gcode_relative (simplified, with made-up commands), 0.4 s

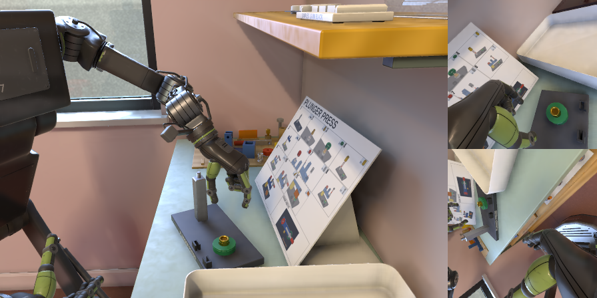R 402 -178 101, -37 91 17, 34 31 -89, 96, tips 15 -12 123, 21 106 124, 4 106 125, -13 107 122, -28 104 102. L 570 103 113, 4 -5 -100, -100 -6 -3, 37, tips 15 -11 124, 15 -82 125, 6 -43 74, -10 -40 66, -22 -39 59. Base. Camera 859 -511 504, -41 84 -37, 90 43 -3

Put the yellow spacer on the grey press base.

T1 G91 G1 X-0.2 Y0.5 Z0.2
T2 G91 G1 X-13.9 Y88.4 Z32.6 A-4.1 B-2.3 C8.8 S38.2
